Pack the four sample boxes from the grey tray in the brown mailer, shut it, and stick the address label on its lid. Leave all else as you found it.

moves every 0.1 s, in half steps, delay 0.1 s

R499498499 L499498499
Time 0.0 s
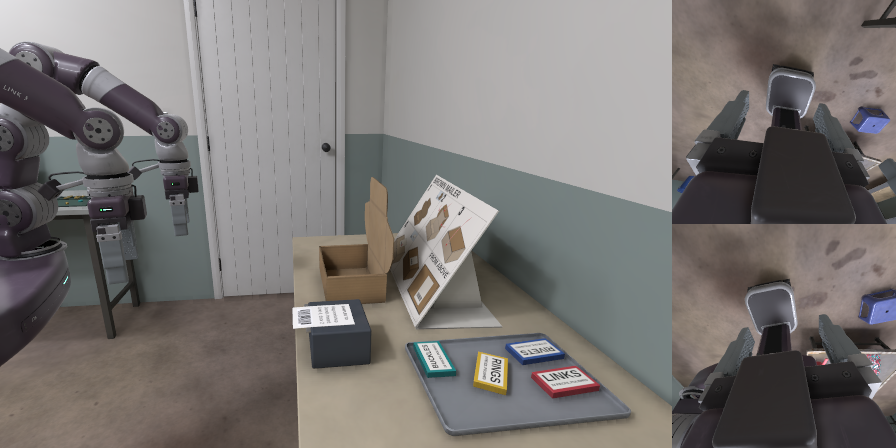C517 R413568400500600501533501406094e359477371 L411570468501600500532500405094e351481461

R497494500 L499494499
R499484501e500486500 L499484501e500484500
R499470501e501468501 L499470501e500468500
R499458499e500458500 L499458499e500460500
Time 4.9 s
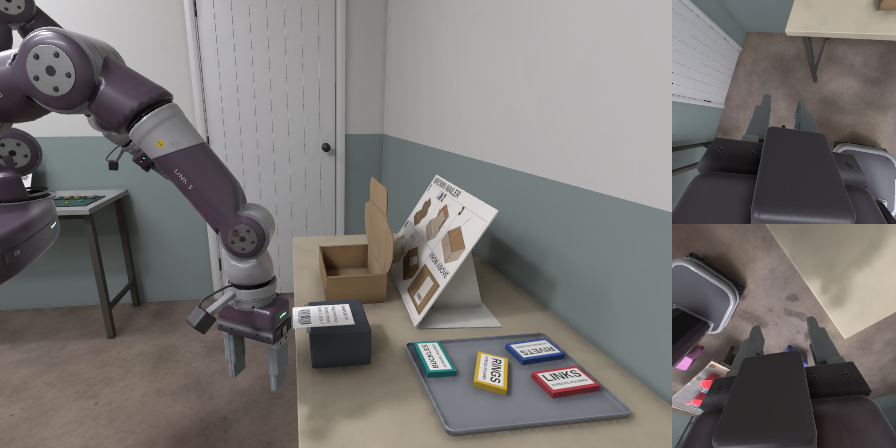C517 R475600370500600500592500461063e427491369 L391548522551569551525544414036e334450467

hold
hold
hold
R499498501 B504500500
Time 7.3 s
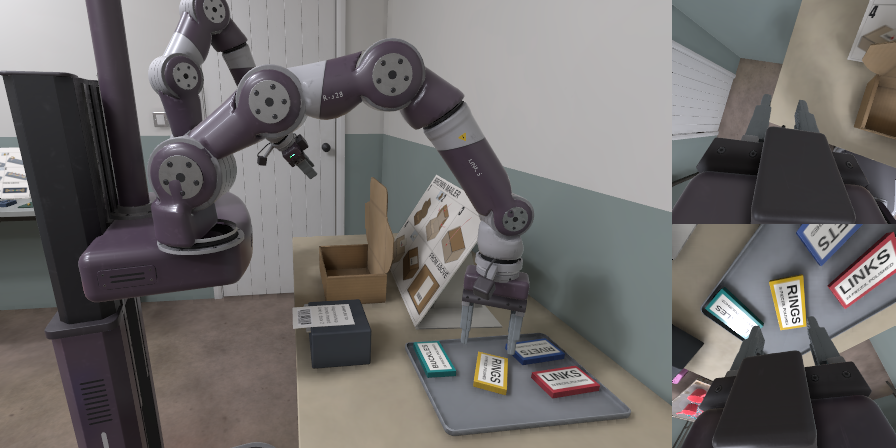C517 R571599391500600500592500460063e521490390 L487548544551570550525544414036e429449488

hold
hold
hold
hold
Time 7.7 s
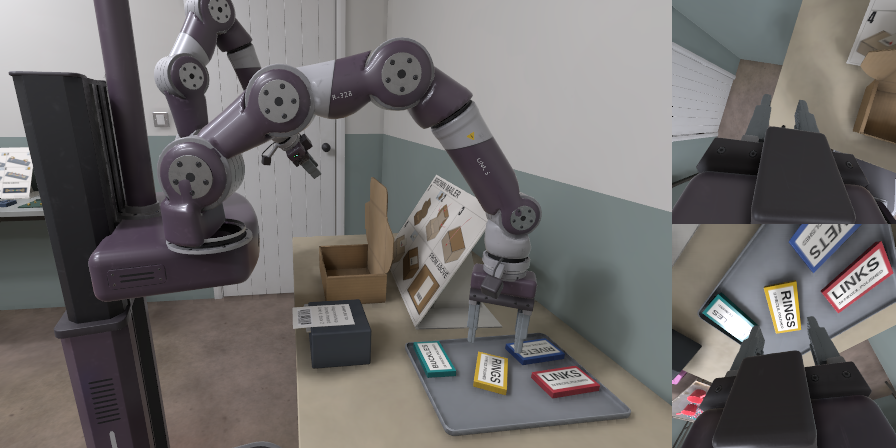C517 R572599391500600500592500460063e525490390 L489547544551569551525544414036e432449489

hold
hold
hold
hold
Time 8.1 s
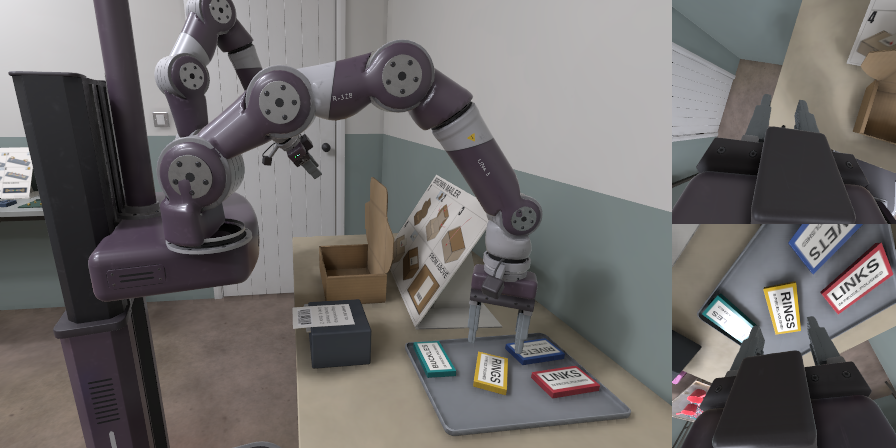C517 R573600391500600500592500460063e525491391 L490548544551570550525544414036e433450489

R497518500
R500538500
R501544501
R501544501
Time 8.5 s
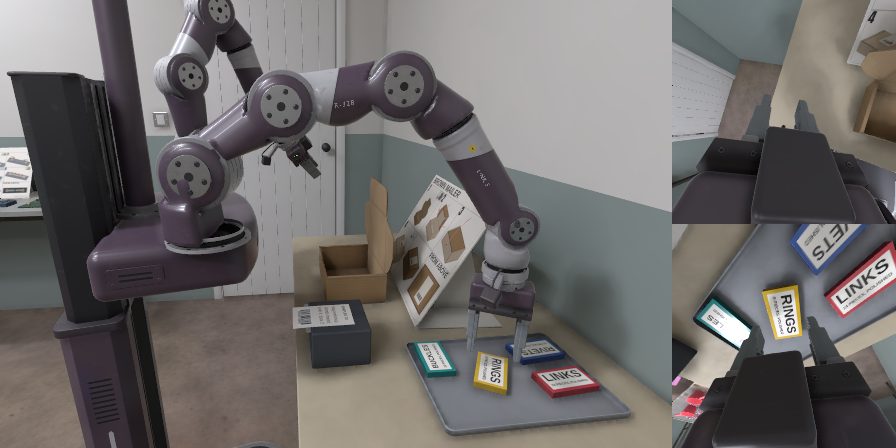C517 R573605391500600500592500460063e526494391 L489548544551569550525544414036e432450489

R501542501
R499540501501502499500
R497524500
R499508499
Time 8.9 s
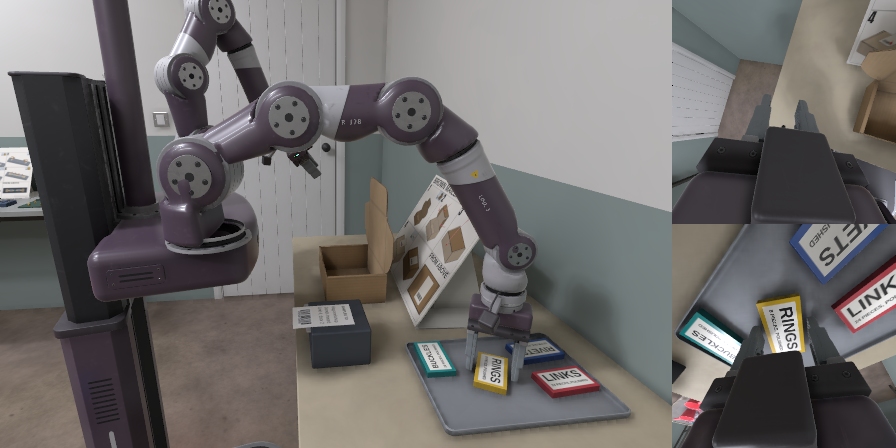C517 R573614391499600500592501460063e529502391 L489548544551569550525544414036e432450489

R500500500
hold
R499498501499500499479
hold
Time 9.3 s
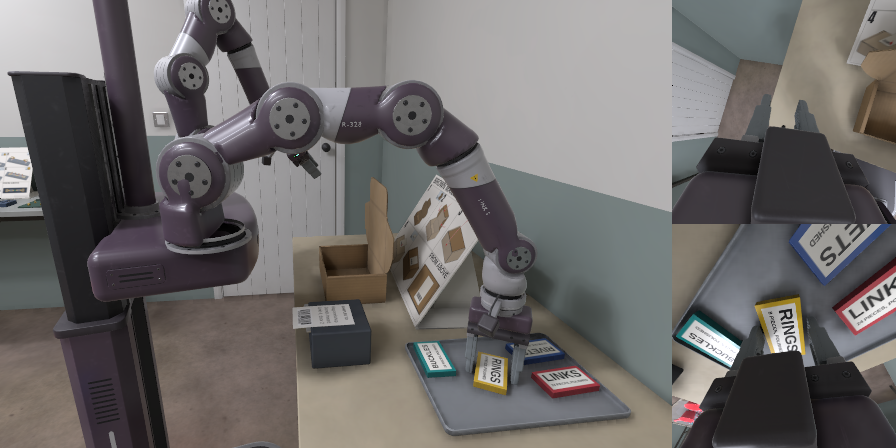C517 R573615391500600500591500460063e529503390 L489548544551569550525544414036e432450489

hold
hold
R497492500
R491470502
R483448505
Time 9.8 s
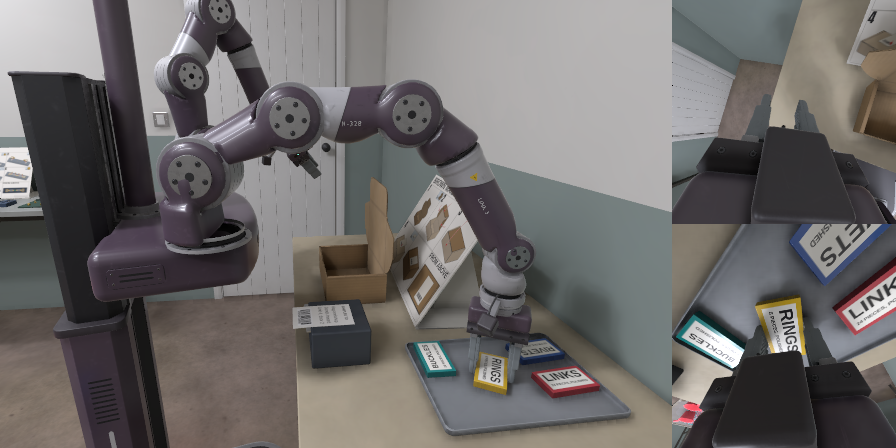C517 R573615391500600500591500460051e529502391 L489548544551569550525544414036e432450489

R463440512501508501500
R444442522501516501500
R428446528500520500500
R418448532500522503500
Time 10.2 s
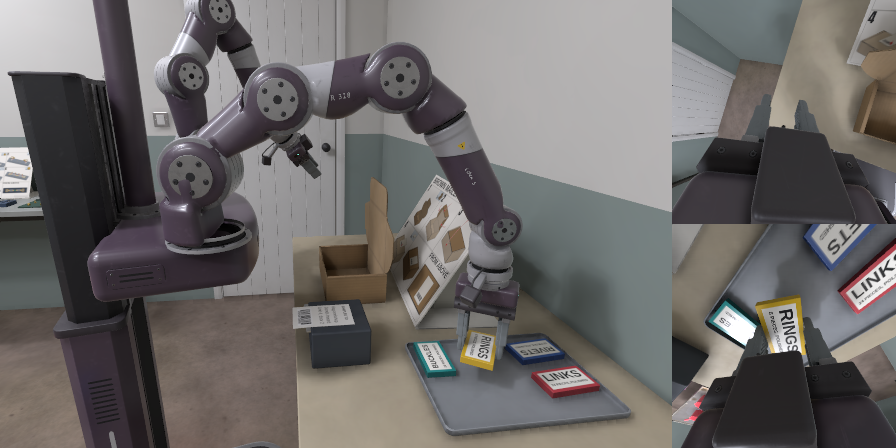C517 R566603394501600500589499454051e523489392 L489548544551569550525544414036e432450489

R416452536500522503500
R416456539501522501500
R420466549501522501500
R428476560500524503500
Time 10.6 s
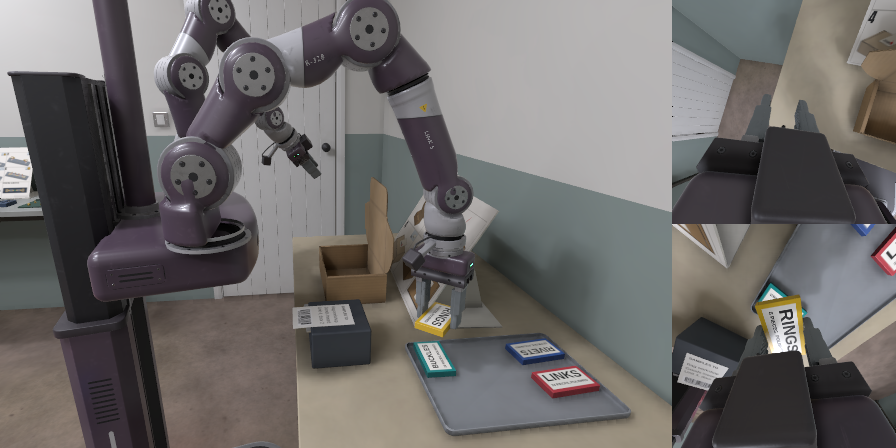C517 R548592402502600500580499440051e512475397 L489548544551569550525544414036e433450489

R434488573500524503500
R437496582501522501500
R440502585504522502500
R441502587504522502500
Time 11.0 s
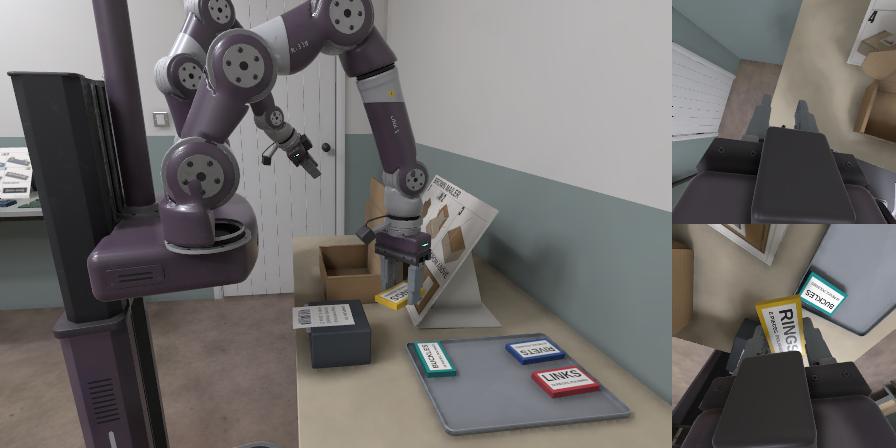C517 R534589417501600499568498427051e504469407 L489548544551569550525544414036e433450489

R441500584501522501500
R442500585501522501500
R448500588501522501500
R458500590503524500500
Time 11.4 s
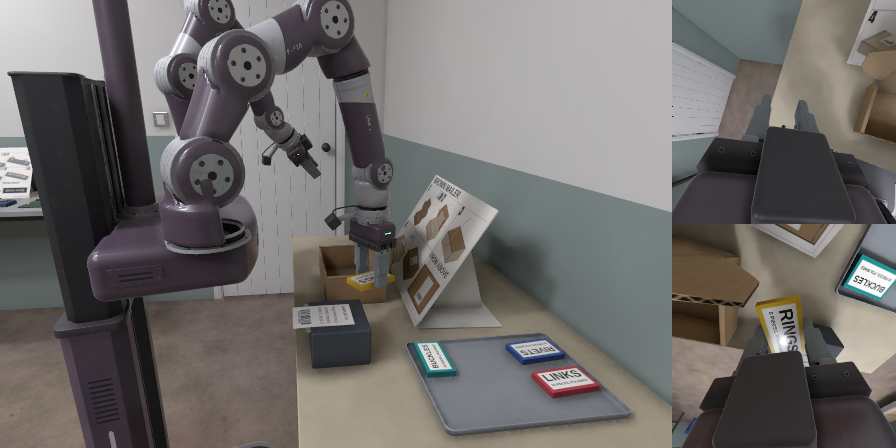C517 R521590436501600499554499416051e497469420 L489548544551569550525544414036e433450489

R470500595503524500500
R480500600501522501500
R488498603503522500500
R491498603503522500500
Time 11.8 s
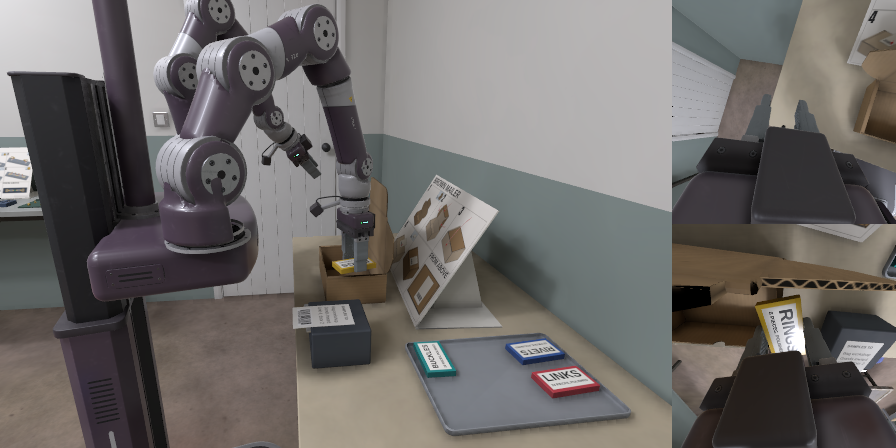C517 R514590457501600499539498408051e491472432 L489548544551569550525544414036e433450489

R491498603503522500500
R491498603503524500500
R490498601503524500500
R491498594503520500500
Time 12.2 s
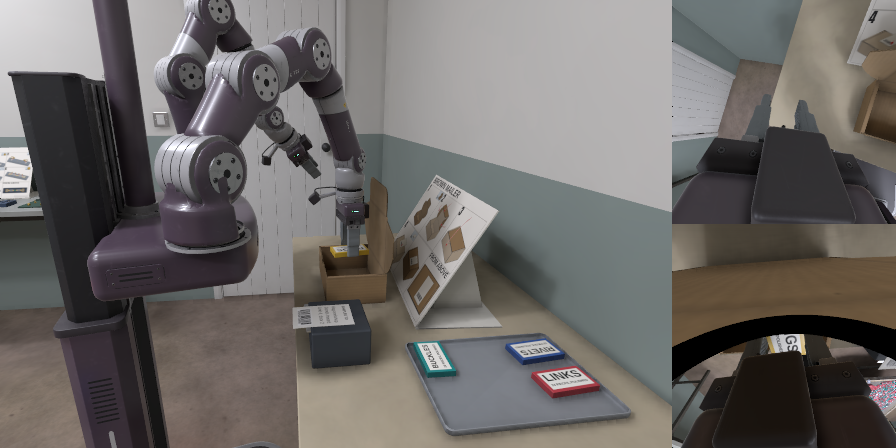C517 R512590480500600499522499402051e488478443 L489548544551569550525544414036e433450489

R493498558503512500500
R496500520
hold
hold
